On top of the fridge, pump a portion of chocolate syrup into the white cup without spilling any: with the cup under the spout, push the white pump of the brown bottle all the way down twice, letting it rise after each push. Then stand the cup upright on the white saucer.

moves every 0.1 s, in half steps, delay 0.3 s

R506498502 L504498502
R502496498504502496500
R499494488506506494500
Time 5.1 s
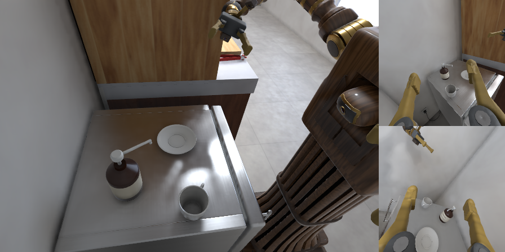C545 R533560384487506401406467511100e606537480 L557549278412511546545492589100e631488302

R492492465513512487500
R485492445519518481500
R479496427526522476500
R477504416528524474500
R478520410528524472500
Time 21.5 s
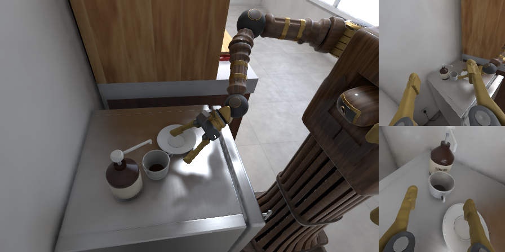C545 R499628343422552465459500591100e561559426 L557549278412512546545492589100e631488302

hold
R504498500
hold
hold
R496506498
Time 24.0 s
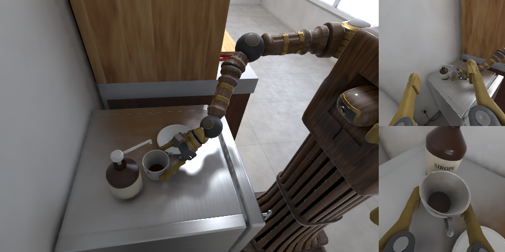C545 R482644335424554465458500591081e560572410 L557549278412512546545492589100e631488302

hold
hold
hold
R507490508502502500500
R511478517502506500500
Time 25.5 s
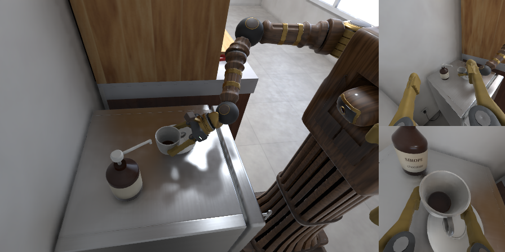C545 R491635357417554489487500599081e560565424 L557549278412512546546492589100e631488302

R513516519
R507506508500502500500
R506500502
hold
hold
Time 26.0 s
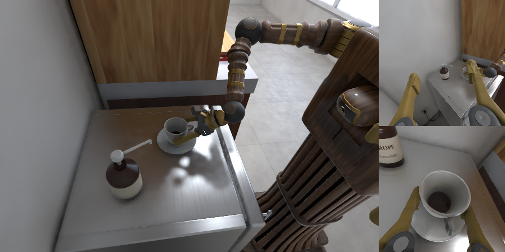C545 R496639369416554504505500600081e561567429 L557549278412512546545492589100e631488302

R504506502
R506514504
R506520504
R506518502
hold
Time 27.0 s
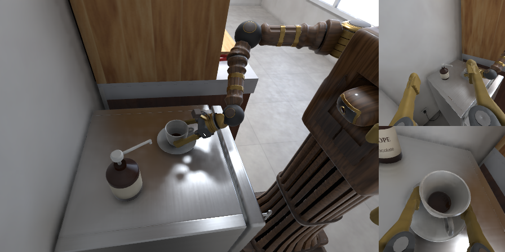C545 R497642370416554504505500600081e561569428 L557549278412512546545492589100e631488302

hold
hold
hold
R510494503
R516486501
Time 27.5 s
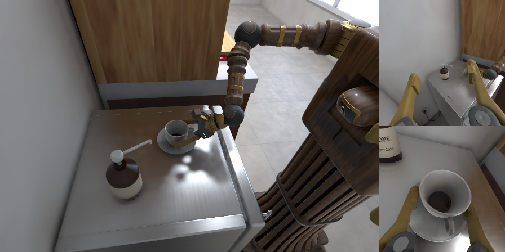C545 R497643370416554504505500600099e561569428 L557549278412512546545492589100e631488302

R530470502e498484496
R544450499
R556428500
R562410500
R560400500
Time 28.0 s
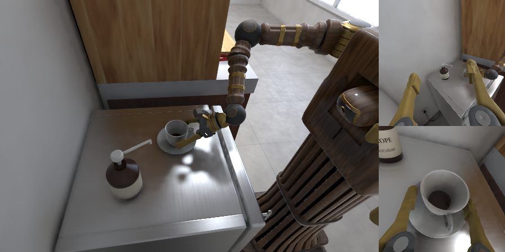C545 R499641370416554504505500600100e561568429 L557549278412512546545492589100e631488302

R552400499
R542414499
R530436498
R520460499
hold
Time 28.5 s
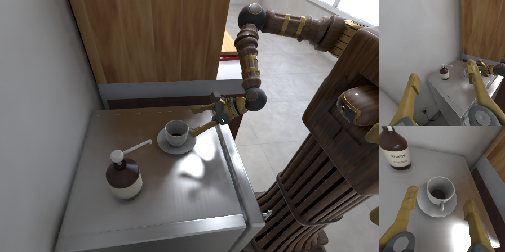C545 R510623369416554504505500600100e563556434 L557549278412512546546492589100e631488302

hold
hold
hold
hold
hold
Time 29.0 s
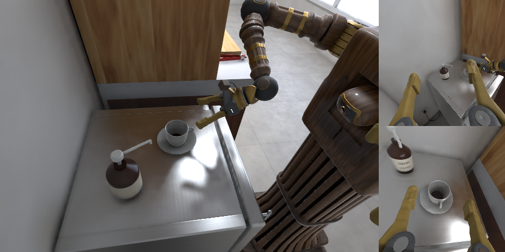C545 R514614369416554504505500600100e564551435 L557549278412512546545492589100e631488302

hold
hold
hold
hold
hold
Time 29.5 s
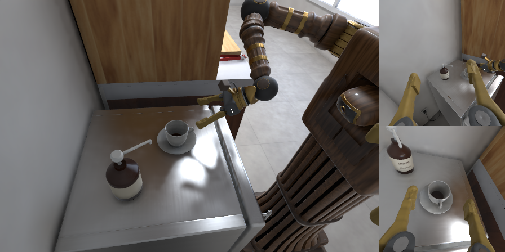C545 R514614369416554504505500600100e564551435 L557549278412512546545492589100e631488302

hold
hold
hold
hold
hold
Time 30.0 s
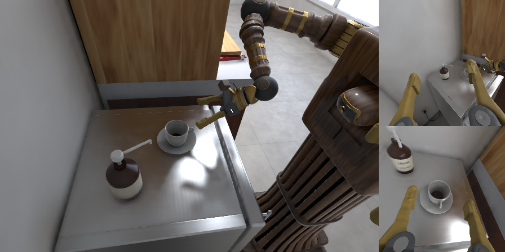C545 R514614369416554504505500600100e564551435 L557549278412512546545492589100e631488302

hold
hold
hold
hold
hold
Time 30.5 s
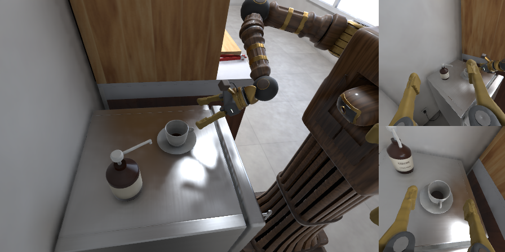C545 R514614369416554504505500600100e564551435 L557549278412512546545492589100e631488302

done
